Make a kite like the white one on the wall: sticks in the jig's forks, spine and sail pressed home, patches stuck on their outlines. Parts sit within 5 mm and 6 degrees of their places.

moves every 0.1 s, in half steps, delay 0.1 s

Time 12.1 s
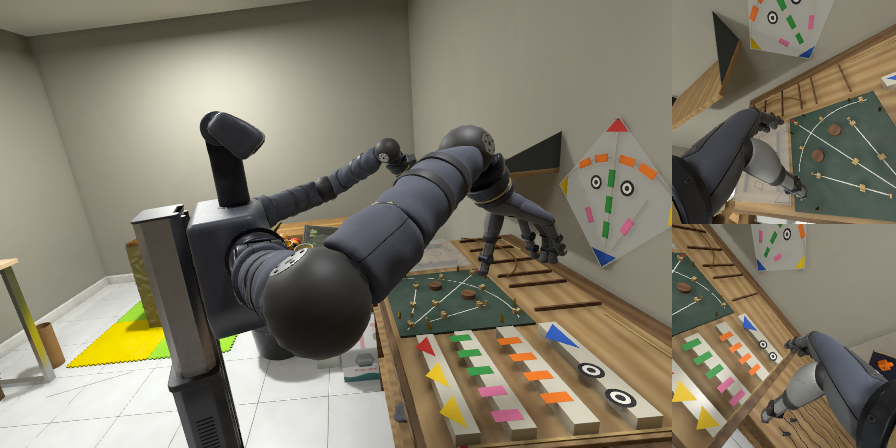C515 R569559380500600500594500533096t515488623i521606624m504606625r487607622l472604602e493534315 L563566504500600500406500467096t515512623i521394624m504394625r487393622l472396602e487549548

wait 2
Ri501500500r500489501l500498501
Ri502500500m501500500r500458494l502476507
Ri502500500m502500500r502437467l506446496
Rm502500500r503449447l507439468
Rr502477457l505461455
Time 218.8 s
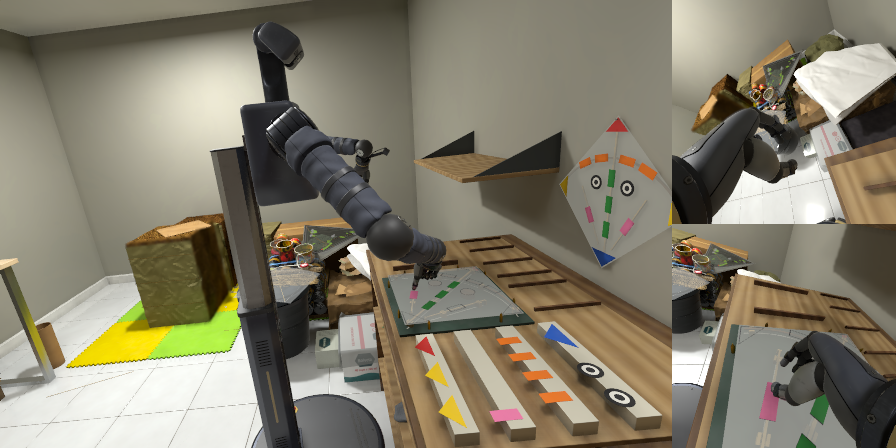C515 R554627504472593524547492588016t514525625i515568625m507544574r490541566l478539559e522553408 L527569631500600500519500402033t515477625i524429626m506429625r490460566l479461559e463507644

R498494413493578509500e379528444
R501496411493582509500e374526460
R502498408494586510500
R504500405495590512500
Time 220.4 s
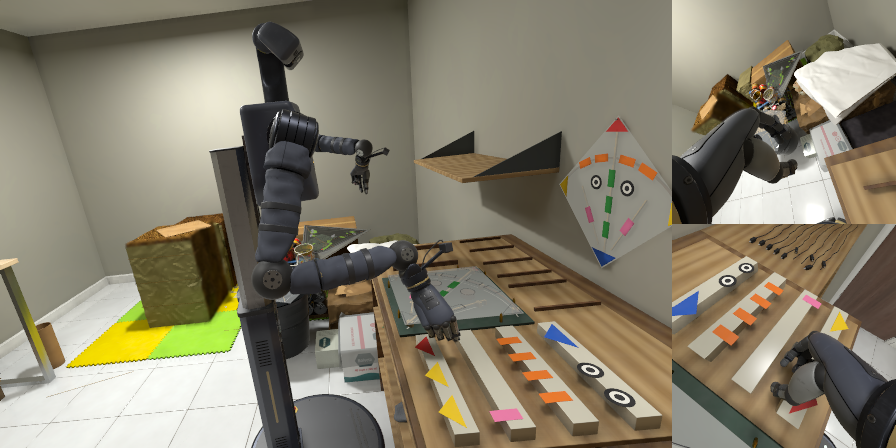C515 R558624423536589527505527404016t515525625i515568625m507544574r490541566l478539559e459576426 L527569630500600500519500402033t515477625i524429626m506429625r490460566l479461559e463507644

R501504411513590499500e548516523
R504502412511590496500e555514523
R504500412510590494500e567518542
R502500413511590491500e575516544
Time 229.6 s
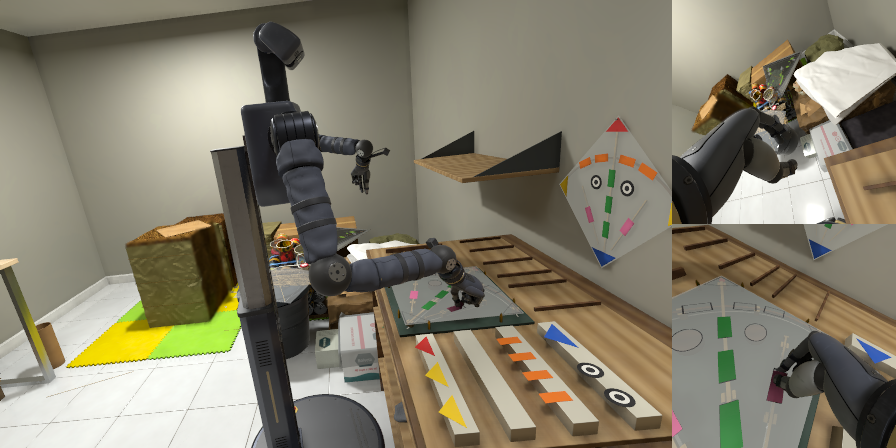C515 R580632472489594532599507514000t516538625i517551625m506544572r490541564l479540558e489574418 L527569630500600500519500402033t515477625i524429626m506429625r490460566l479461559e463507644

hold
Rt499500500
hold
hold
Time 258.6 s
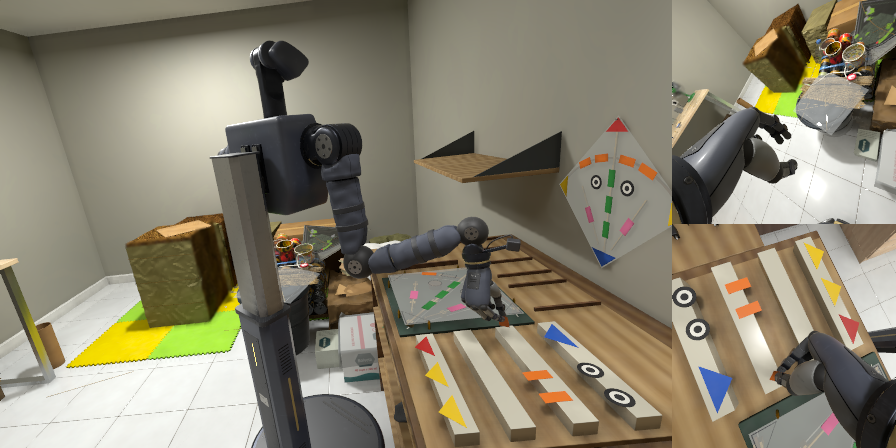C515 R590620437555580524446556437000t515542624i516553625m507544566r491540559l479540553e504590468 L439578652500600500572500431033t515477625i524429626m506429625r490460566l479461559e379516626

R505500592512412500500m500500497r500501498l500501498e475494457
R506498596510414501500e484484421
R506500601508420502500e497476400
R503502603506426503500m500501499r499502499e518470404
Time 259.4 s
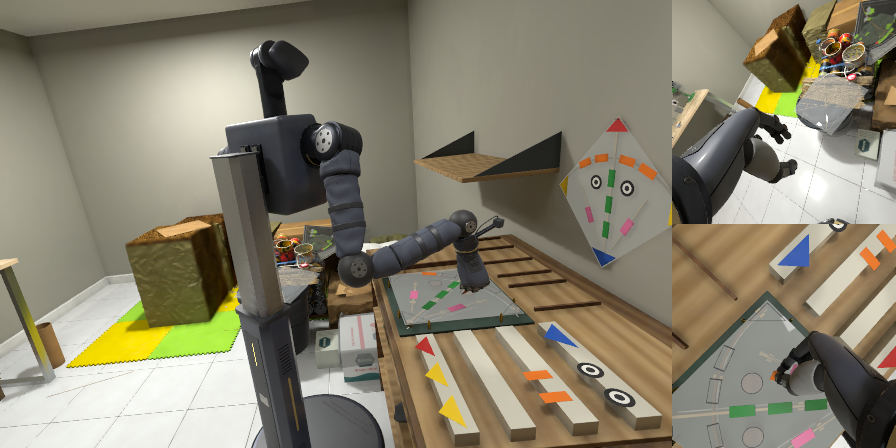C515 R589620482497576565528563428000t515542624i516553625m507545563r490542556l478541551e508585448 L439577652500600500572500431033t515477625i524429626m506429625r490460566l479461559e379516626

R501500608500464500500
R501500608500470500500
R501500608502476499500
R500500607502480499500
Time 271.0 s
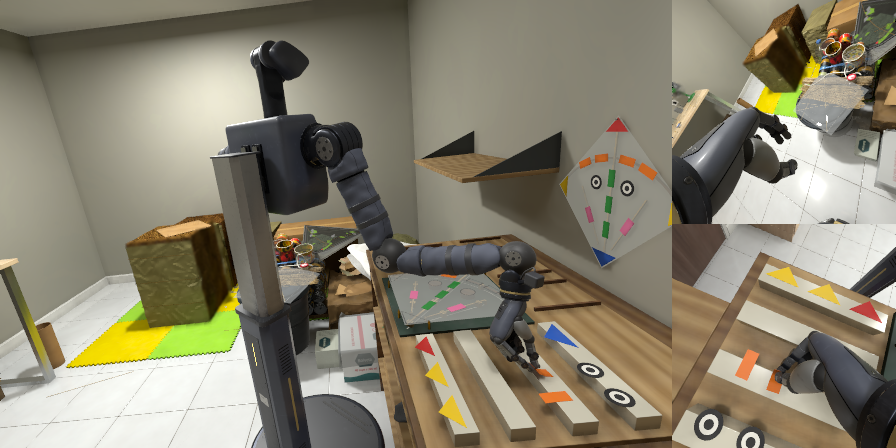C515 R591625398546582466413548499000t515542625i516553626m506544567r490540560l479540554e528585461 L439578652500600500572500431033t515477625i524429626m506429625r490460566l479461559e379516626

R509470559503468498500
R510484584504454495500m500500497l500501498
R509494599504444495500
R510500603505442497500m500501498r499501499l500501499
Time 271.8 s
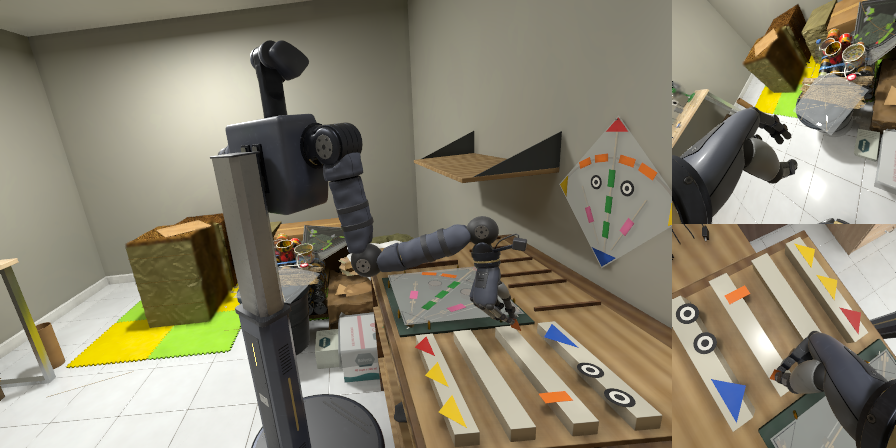C515 R596620435558581509434553447000t515542625i516553626m506545563r490542557l478542551e511590471 L439578652500600500572500431033t515477625i524429626m506429625r490460566l479461559e379516626

R514500603506442499500e479502503
R514500603506442499500
R515500605507442500500
R517500604508442502500e506498483
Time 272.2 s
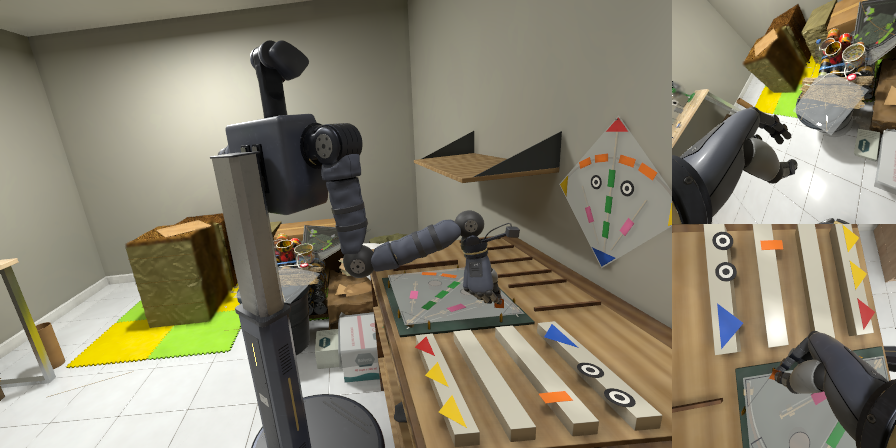C515 R598620459549579536463556426000t515542625i517553626m506545563r490543556l478542551e508590472 L439578652500600500572500431033t515477625i524429626m506429625r490460566l479461559e379516626

R520498604508442502500e518494448
R519502603506442503500e531486426
R517502604506442503500e545480430
R517500604506442503500e554482461
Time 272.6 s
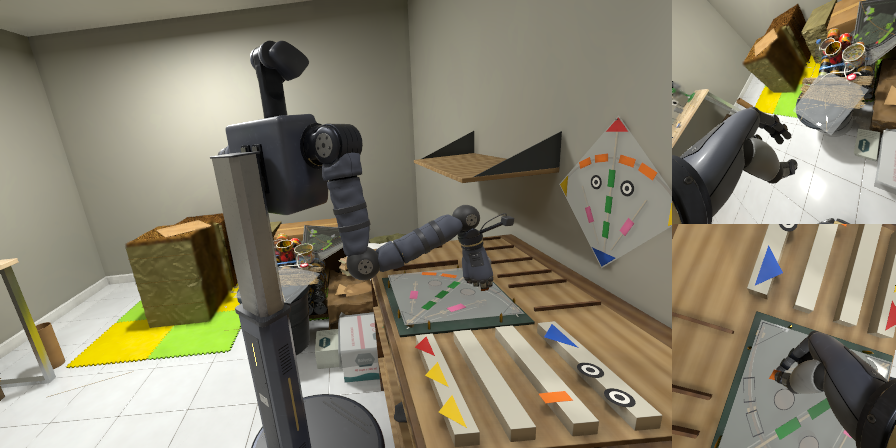C515 R601620480531578554491559420000t515542625i517553626m506545563r490543556l478542551e512589463 L439578652500600500572500431033t515477625i524429626m506429625r490460566l479461559e379516626

R519502603506442503500e558488496
R519508596505448504500
R516516579504458502500
R509524543503476501500
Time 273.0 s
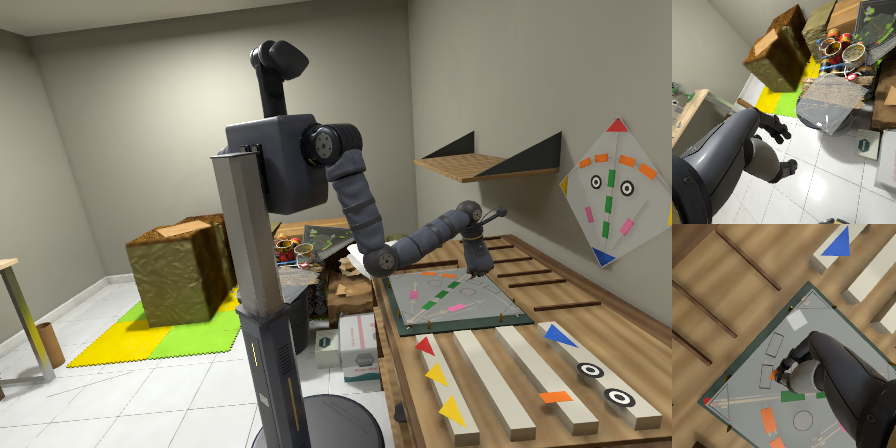C515 R604621504501576565525562426000t515542625i517553626m506545563r490543556l478542551e525586461 L439578652500600500572500431033t515477625i524429626m506429625r490460566l479461559e379516626

R504530511500492500500
R503526494495500496500
R506518490493500492500
R503510494
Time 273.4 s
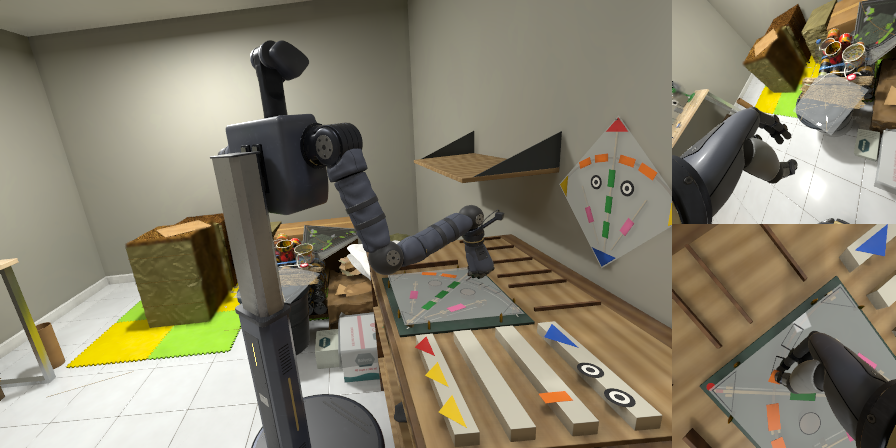C515 R605626507497577564531562427000t515542625i517553626m506545563r490543556l478542551e526586462 L439578652500600500572500431033t515477625i524429626m506429625r490460566l479461559e379516626

hold
hold
hold
hold
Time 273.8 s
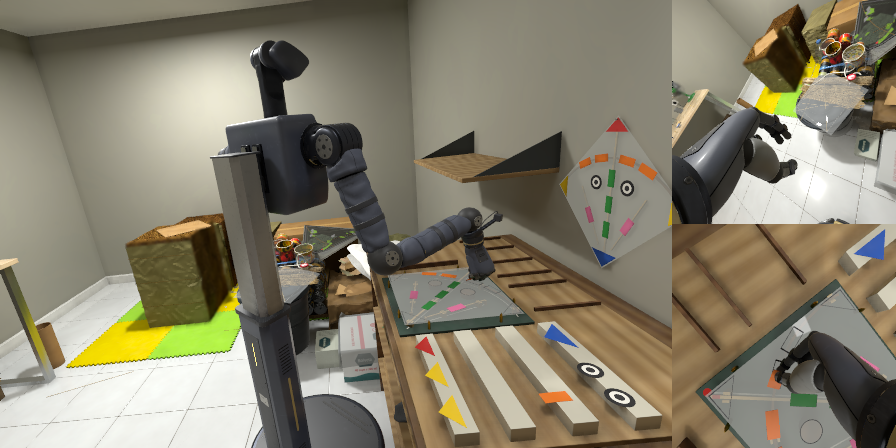C515 R606628506498578562532560426000t515542625i517553626m506545563r490543556l478542551e525586462 L439578652500600500572500431033t515477625i524429626m506429625r490460566l479461559e379516626

hold
R501506497489498493500t501507498i500494498m500500501
R502512496480494486500t501505498i500495498m500500502r500499501l500500501
R499510498473496481500t501504498i500496498m500499503r500499502l501499502
R497506502472498480500t501503499i501497499m500499504r500499503l501499503
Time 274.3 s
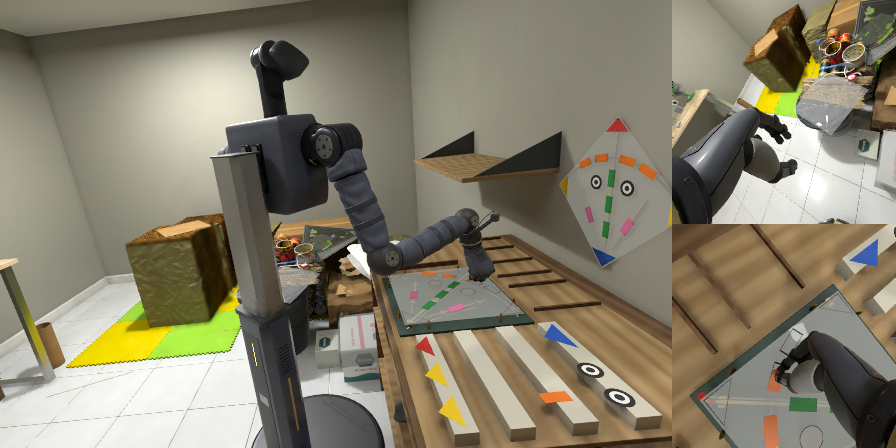C515 R606629506501583556536552423000t515542625i516553626m506545563r490543556l478542551e524586461 L439578652500600500572500431033t515477625i524429626m506429625r490460566l479461559e379516626

R496502505471500478500i500498499m500499504r500499503l501499503
R495502508470500476500t500503499m500500503r500499503e495502503
R493502509466500474500t500502499m500500503r500499503l500499502e496502505
R493504509462500471500l500499502e495504512
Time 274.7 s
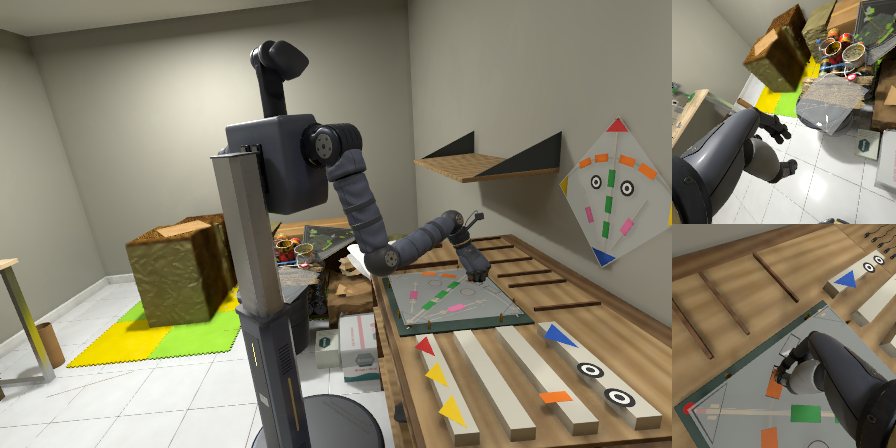C515 R606630506514592537543528414000t515542624i516554625m506544568r490541560l479540555e523586462 L439578652500600500572500431033t515477625i524429626m506429625r490460566l479461559e379516626

R493506509463500473500i500498500m500500502r500500502e496504516
R495508508471500478500
R498506504483500487500m500500501r500500501l501500501
R498506501m500500501
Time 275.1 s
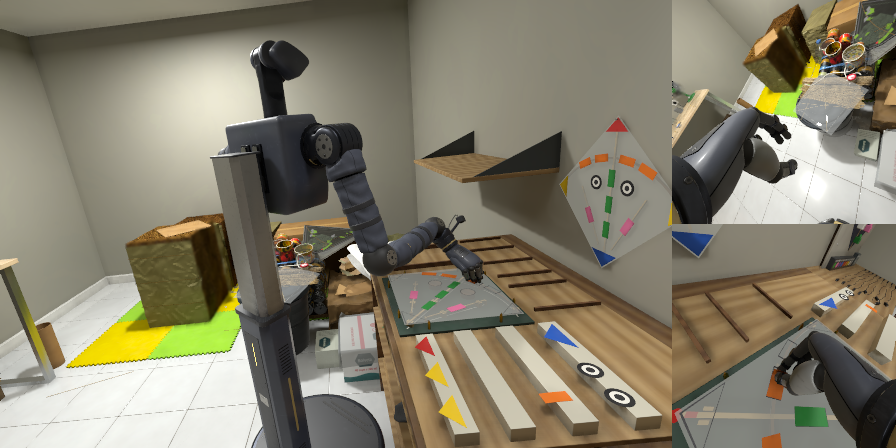C515 R605631506532594513546497411000t515541624i516554626m506544571r490541563l478539557e522587464 L439578652500600500572500431033t515477625i524429626m506429625r490460566l479461559e379516626

Rr500500501
R502506499t500502500
hold
hold
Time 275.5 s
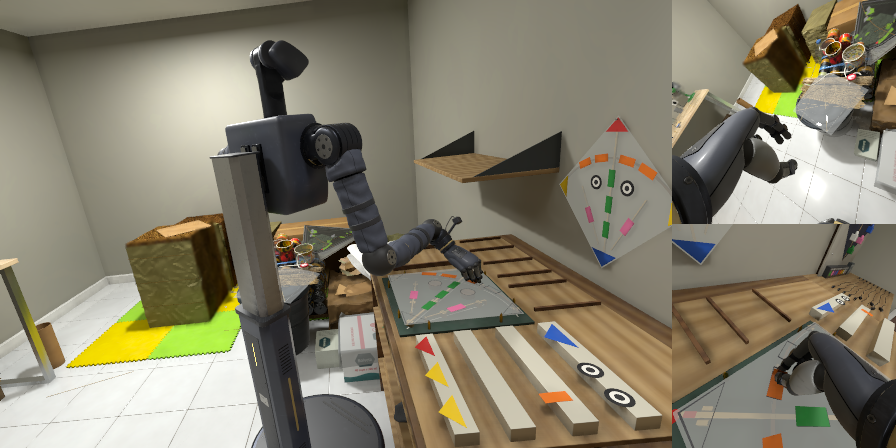C515 R605631507535593511546493411000t515542624i516554626m506544571r490541564l479539557e522587465 L439578652500600500572500431033t515477625i524429626m506429625r490460566l479461559e379516626

Rt500501500i500498499
R504506495t500500499i500499500
R505506492t500499500i500501500
R506506490t500498500i500502500
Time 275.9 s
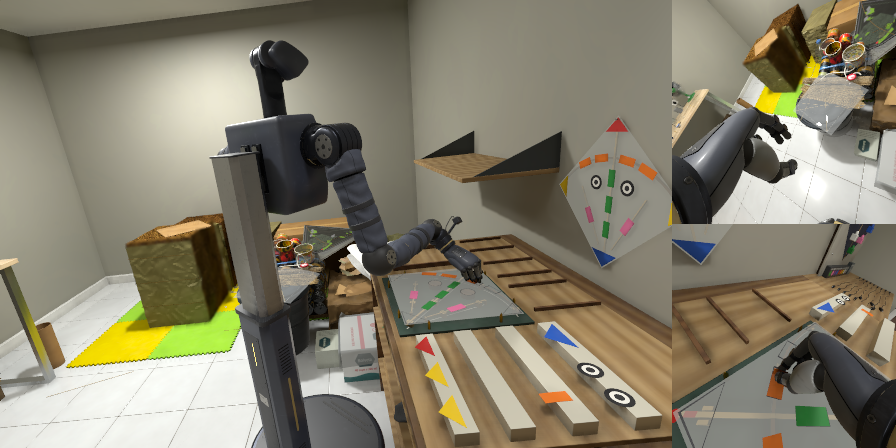C515 R605631506535593511546493411000t515542624i516555626m506544571r490541564l479539557e522587465 L439578652500600500572500431033t515477625i524429626m506429625r490460566l479461559e379516626

R506506487t500497500i500504500
R507506484t500495500i499505500
R509504483t500486500i499513499m500500501r500500501l500500501
R508504482t499483500i498517499m500500502r500500502
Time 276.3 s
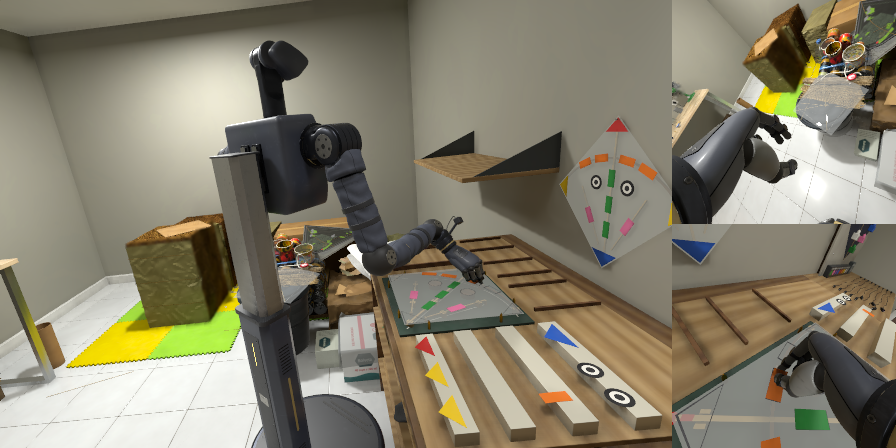C515 R606631506534593511546494411000t515539624i516556626m506544571r490541564l479539557e522587464 L438578652500600500572500431033t515477625i524429626m506429625r490460566l479461559e379516626

Rt500483499i499513499l500500502
Rt499487499i499503500m500500502r500499501
Rt499490500i500498501
Rt498493501
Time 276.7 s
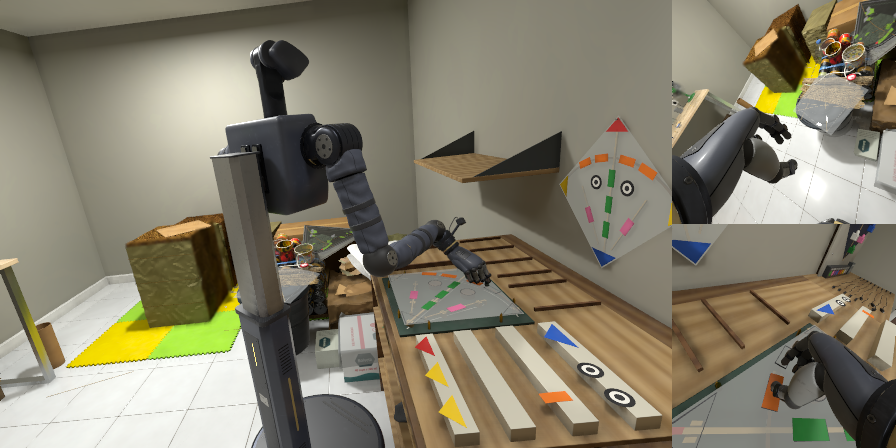C515 R607631503534593511546494411019t516524623i515571625m507544574r490541566l479539559e522587463 L439577652500600500572500431033t515477625i524429626m506429625r490460566l479461559e379516626

hold
Rt498497501
Rt498498501
R498500501t498500501
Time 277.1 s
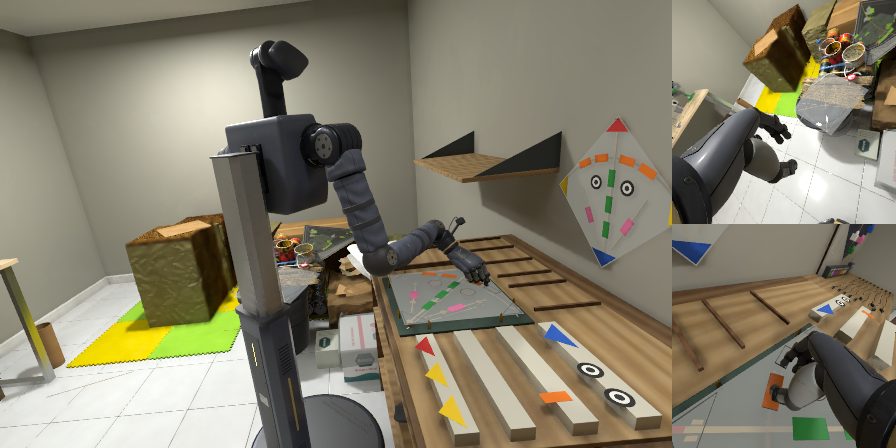C515 R607631503535593511546493411021t516520623i515569626m507544574r490540566l479539560e522587463 L439578652500600500572500431033t515477625i524429626m506429625r490460566l479461559e379516626

R497494506t498501501
R490494518t498502501
R485496523t500503500
R489504516t501504500
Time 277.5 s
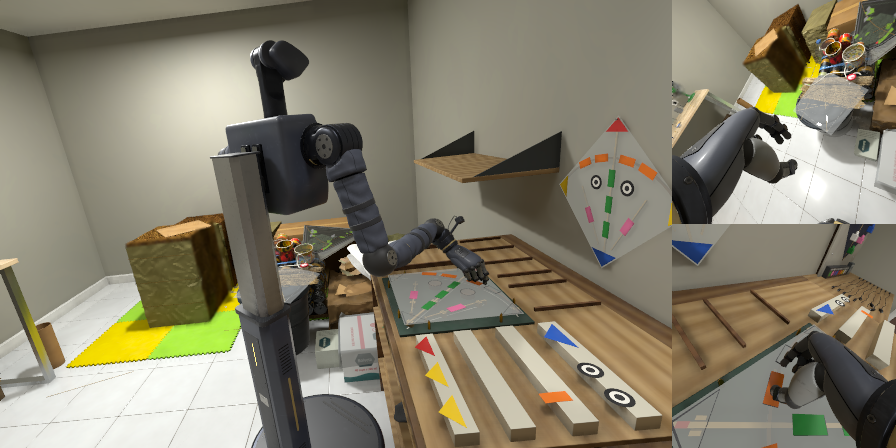C515 R605630506534593511546494411020t514521625i515569626m507544574r490540566l479539560e521587464 L439578652500600500572500431033t515477625i524429626m506429625r490460566l479461559e379516626

R495510508
hold
Rt501501500
R504500495
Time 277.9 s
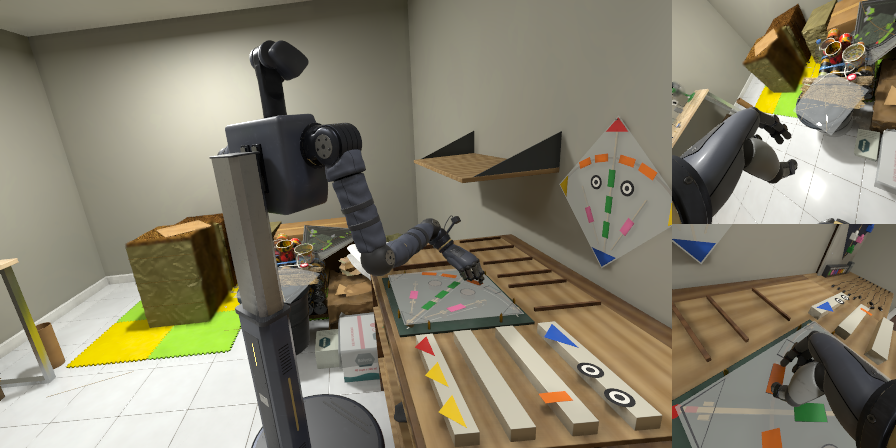C515 R604631507534593511546494411016t515525624i515569626m507544574r490540566l479539560e521587465 L439578652500600500572500431033t515477625i524429626m506429625r490460566l479461559e379516626

R509494488
R520494472e513494478
R530496459
R522504466
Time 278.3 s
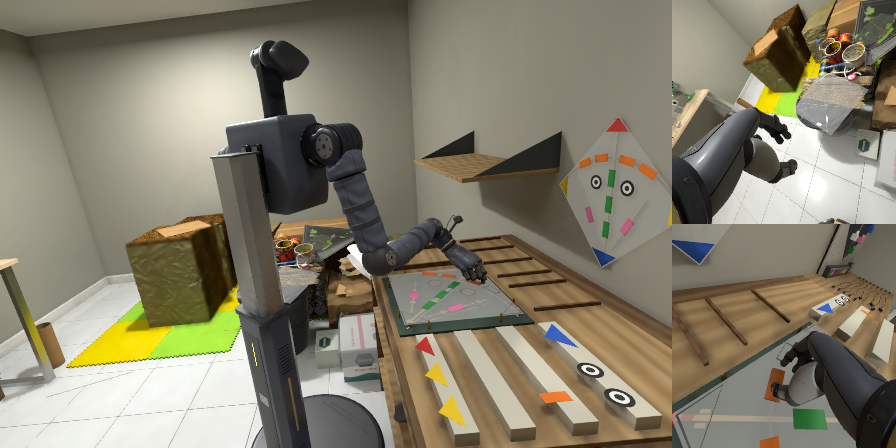C515 R607630503534593511546494411016t515525624i515569626m507544574r490540566l479539560e523586462 L439578652500600500572500431033t515477625i524429626m506429625r490460566l479461559e379516626

R510510485
R502508496
hold
hold
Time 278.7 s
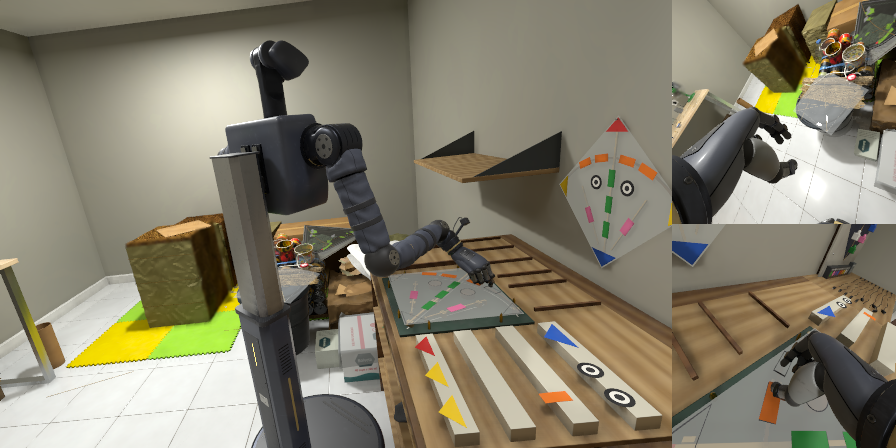C515 R609631500534593511546494411016t515525624i515569626m507544574r490540566l479539560e523586461 L439578652500600500572500431033t515477625i524429626m506429625r490460566l479461559e379516626

hold
R499484494500504500500
R497464483502510499500
R492464451505526501500
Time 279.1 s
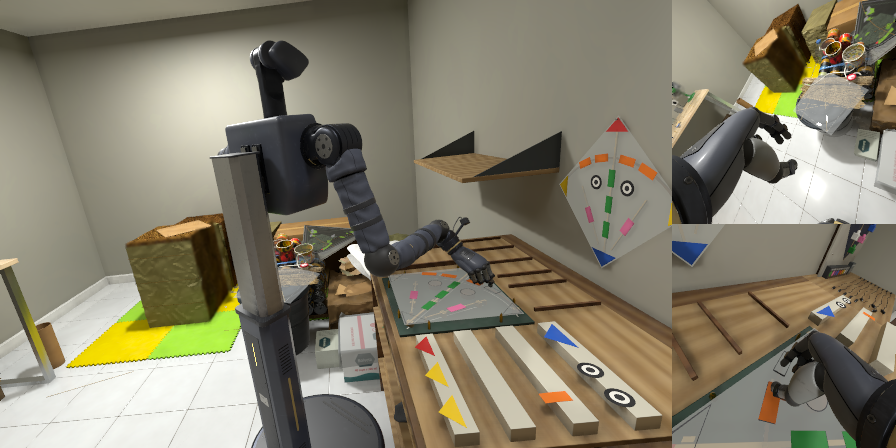C515 R609630500534593511545494411016t515525624i515569626m507544574r490540566l479539560e523586461 L439578652500600500572500431033t515477625i524429626m506429625r490460566l479461559e379516626

R485480416511542503500e482500481
R480492396515552503500e475500477
R478498388515554503500
R478500388515556503500
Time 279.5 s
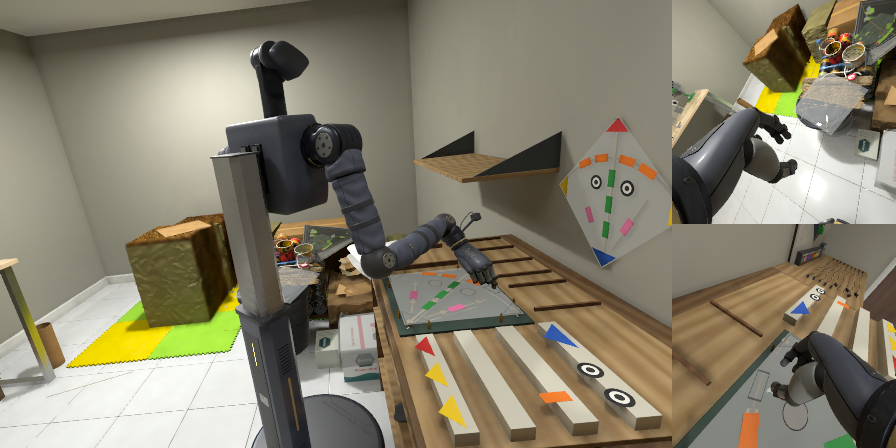C515 R605625481536593508514503401016t515525624i515569626m507544574r490540566l479539560e517586456 L439578652500600500572500431033t515477625i524429626m506429625r490460566l479461559e379516626

R480500391514556501500
R482498390515556498500e483500491
R479500389514556496500e487498489
R479498389514556496500e490500492
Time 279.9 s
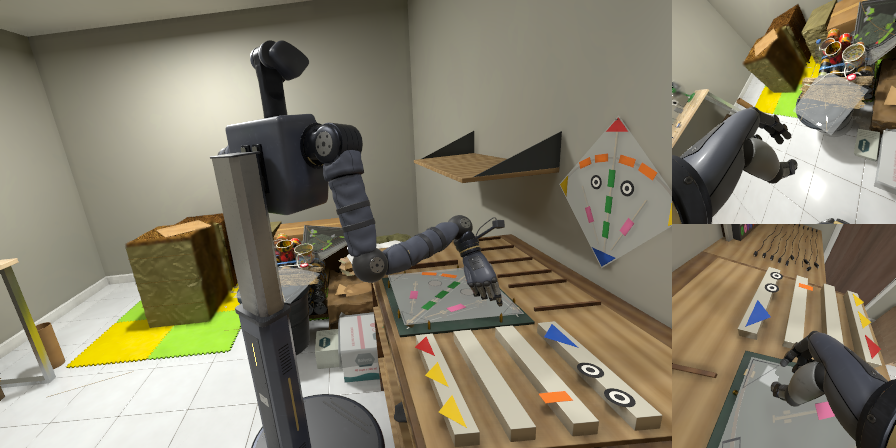C515 R602625460538592505479514403016t515525624i515569626m507544574r490540566l479539560e514587455 L439578652500600500572500431033t515477625i524429626m506429625r490460566l479461559e379516626

R479500389513556495500e495500496
R480498391512556493500e498500497
R480500391511556491500e504498495
R480498391510554489500e509496495
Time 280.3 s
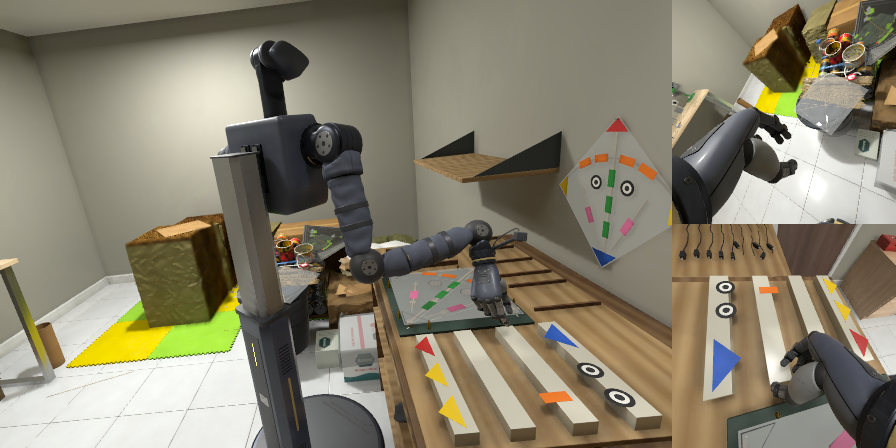C515 R597624436542591497443525422016t515525624i515569626m507544574r490540566l479539560e512586454 L439578652500600500572500431033t515477625i524429626m506429625r490460566l479461559e379516626

R480498391509554488500e514494492
R480500391509556488500e519494489
R480500391508556486500e526492485
R481498393505556485500e529488483
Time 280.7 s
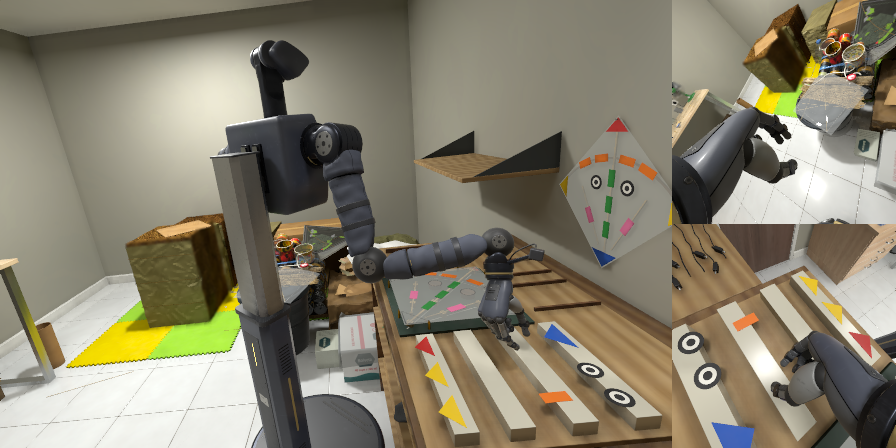C515 R592624409547587484417537458016t515525624i515569626m507544574r490540566l479539560e516585451 L439578652500600500572500431033t515477625i524429626m506429625r490460566l479461559e379516626

R482500395504554486500e532484479
R483508403505550488500
R485516419503542489500
R489528451500526493500
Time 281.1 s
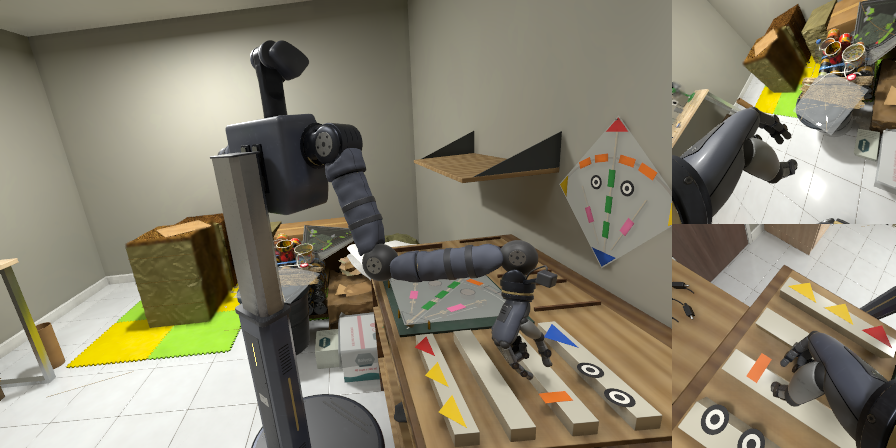C515 R589625390547583471412546489016t515525624i515569626m507544574r490540566l479539560e522582448 L439578652500600500572500431033t515477625i524429626m506429625r490460566l479461559e379516626

R496536481
R506530499
R515516503
R513506502500500500500
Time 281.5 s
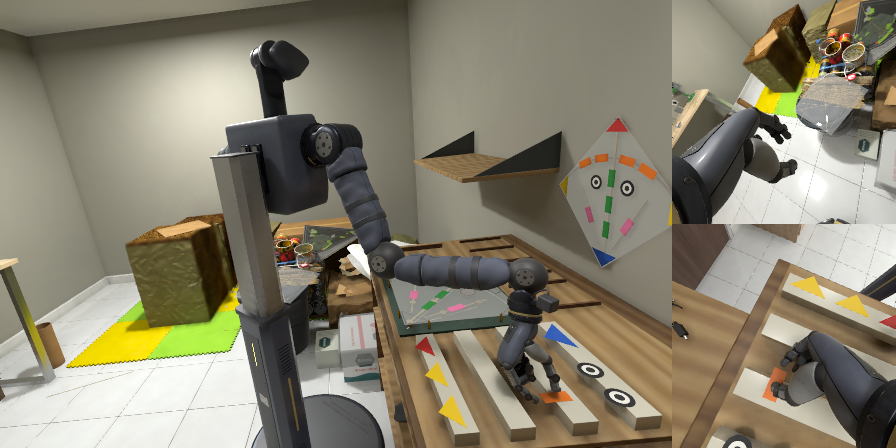C515 R589631383546582466413549499016t515525624i515569626m507544574r490540566l479539560e526581447 L439578652500600500572500431033t515477625i524429626m506429625r490460566l479461559e379516626

hold
hold
hold
R497500499t500504500i501494500
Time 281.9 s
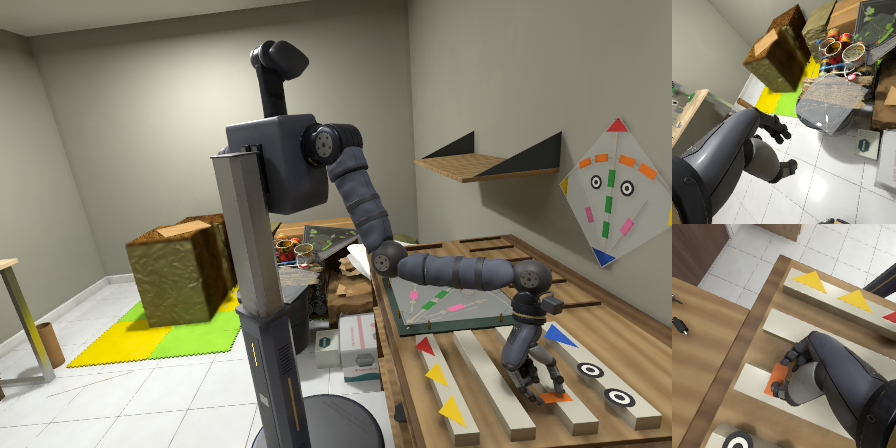C515 R590632383546582466413549500016t515525624i515569626m507544574r490540566l479539560e526580447 L439578652500600500572500431033t515477625i524429626m506429625r490460566l479461559e379516626

R496500498t500505500i501493500
Rt500505500i501493500
R499496498t499504500i500493500
R500494500t499504500i500493500
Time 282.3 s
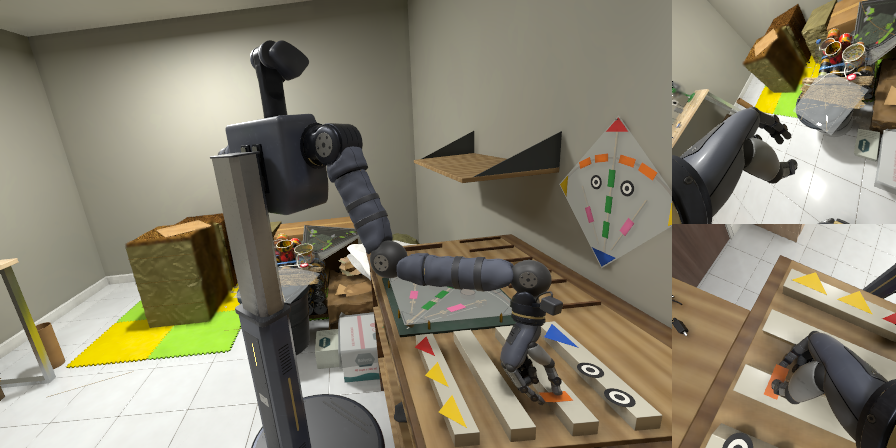C515 R589632383546582466413549499008t515530624i516562626m507544574r490540566l479539560e526581446 L439578652500600500572500431033t515477625i524429626m506429625r490460566l479461559e379516626

R500494500t500504500i501493500
R500494500t500505500i501492499
R500494500t500505500
R500494500t500505500
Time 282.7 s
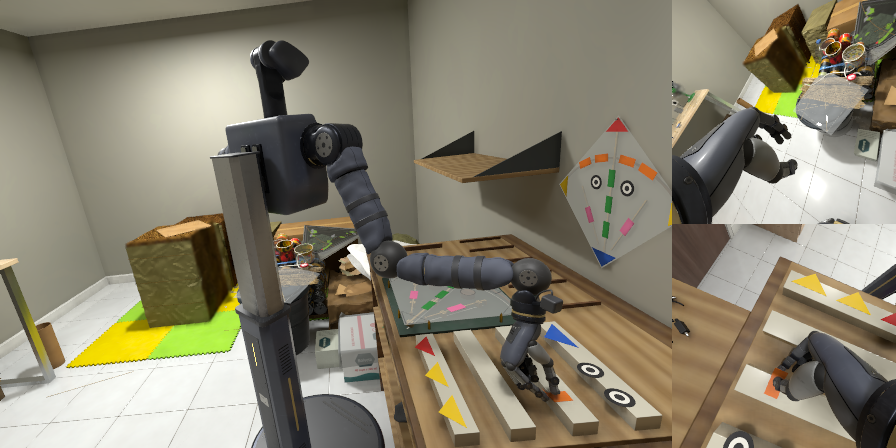C515 R589631383546582466413549499000t515534624i517554626m507544574r490540566l479539560e526580446 L439578652500600500572500431033t515477625i524429626m506429625r490460566l479461559e379516626

Rt500505500
R500498500t500501500
Rt501505498i501494498m500500499l500500499
Rt501508497i502490497m500500497r500500497l500500497
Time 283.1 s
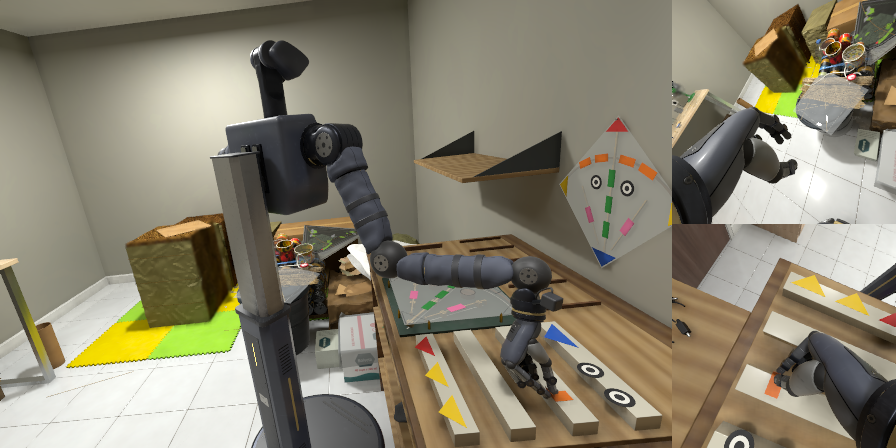C515 R589630383546582466413549499000t515538625i516552626m507544574r490540566l479539560e526580446 L439578652500600500572500431033t515477625i524429626m506429625r490460566l479461559e379516626

R502498499l501500497
R504492500t501509497m500500497r500500497
R506482499m500500497r500500497l501501498
R507470500m500500497l500500498
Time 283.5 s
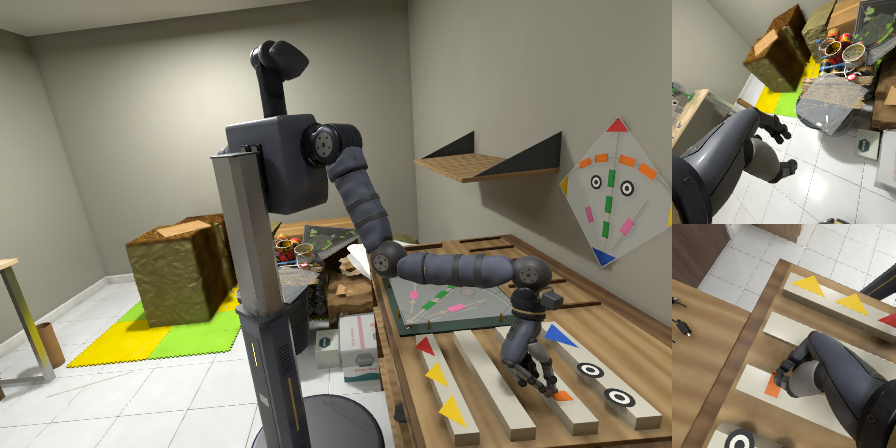C515 R589629383546582466413549499000t515539624i518550625m507544571r490540563l479539557e526580446 L439578652500600500572500431033t515477625i524429626m506429625r490460566l479461559e379516626

R508462505500498500500m500500497r500500497l500500498
R511464531502486499500m500500497r500500497l500500498e488506503
R514470559503470498500e473514513
R515482584502458496500m500500497r500501498l500501498e461522525
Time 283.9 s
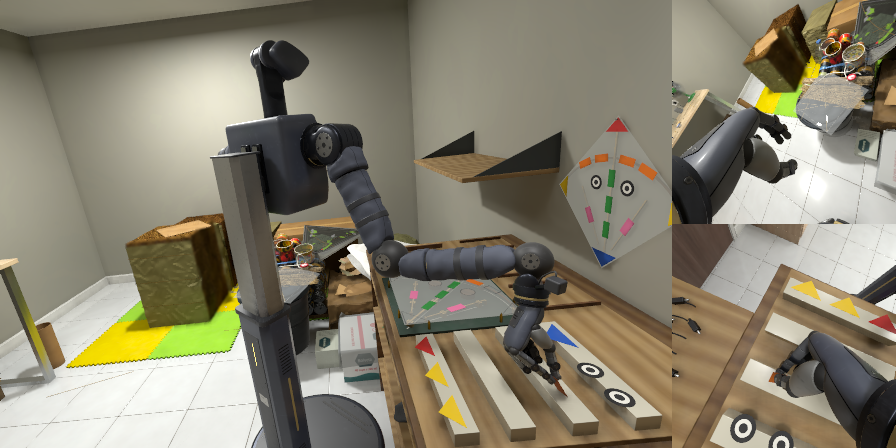C515 R592621387549582470413549494000t515539624i518550625m507544567r491540559l479540554e524581447 L439578652500600500572500431033t515477625i524429626m506429625r490460566l479461559e379516626

R518492598504452495500e460522531
R520500604505450497500e460520531
R520502604505450497500m500501498r499501499l500501499e464516526
R519502603505450497500e468512521
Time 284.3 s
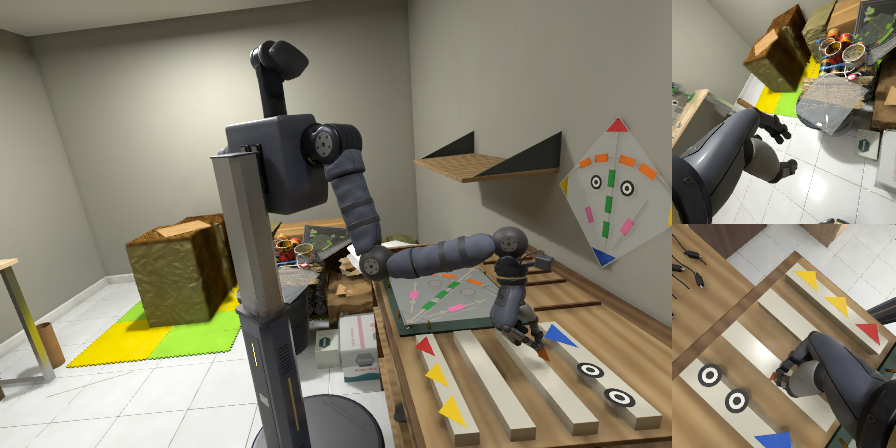C515 R596620406557581488420552469000t515539624i518550625m507544565r491541558l479541552e518585452 L439578652500600500572500431033t515477625i524429626m506429625r490460566l479461559e379516626

R520500602505448497500e472510516
R521500603507448496500r500501499e480506514
R520502604508450498500e487504510
R521500603506450499500
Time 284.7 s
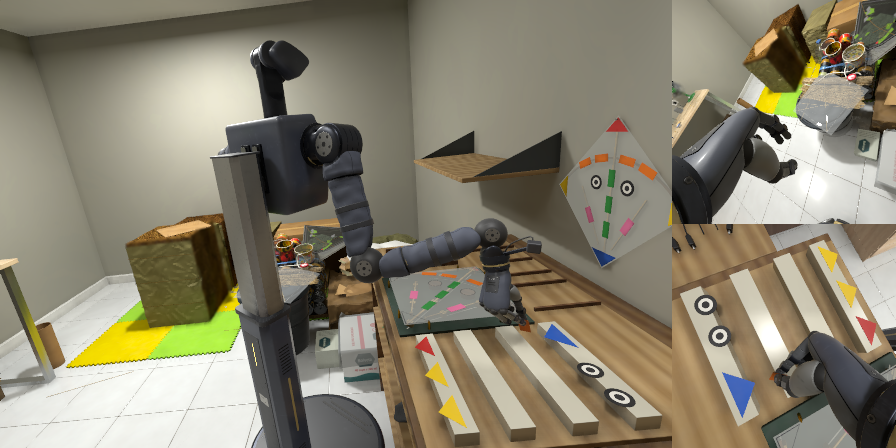C515 R600620429559580513438555444000t515539624i518550625m507545563r490541557l478542552e512587456 L439578652500600500572500431033t515477625i524429626m506429625r490460566l479461559e379516626

R523500602507448500500
R524500604507448500500
R523500602507450500500
R523500602505450501500e523498503
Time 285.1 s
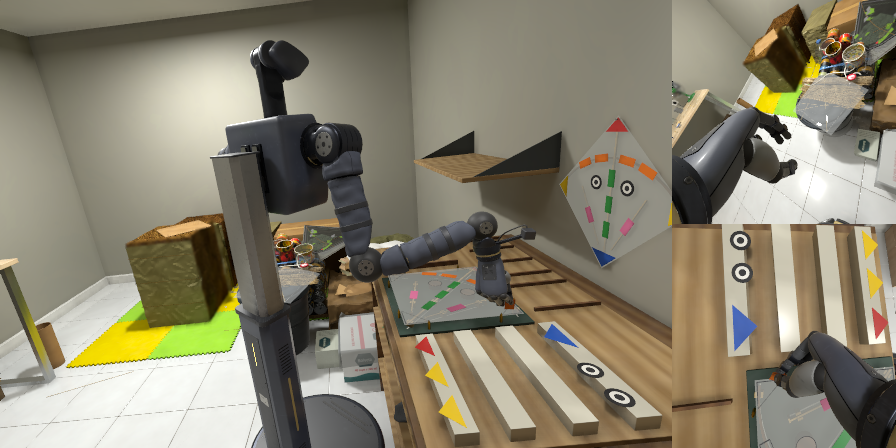C515 R604620452549579538462558428000t515539624i518550625m507545563r490542556l478542551e513587458 L439578652500600500572500431033t515477625i524429626m506429625r490460566l479461559e379516626

R524500604505450501500e532496502
R524500604506450503500e537494508
R526502603506450503500e540494513
R524508592505456501500
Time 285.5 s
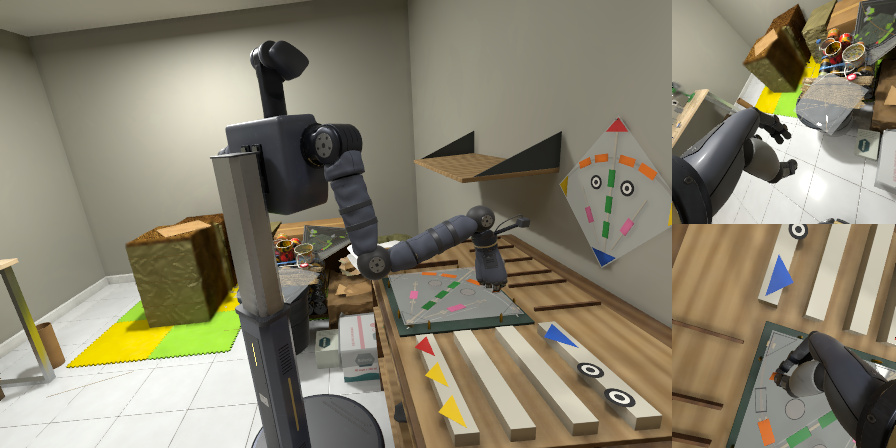C515 R609620478527577557493561421000t515539624i518550625m507545563r490542556l478542551e521586460 L439577652500600500572500431033t515477625i524429626m506429625r490460566l479461559e379516626

R519516575505464501500
R511524542503478501500
R503530512500492500500
R501526495496500498500
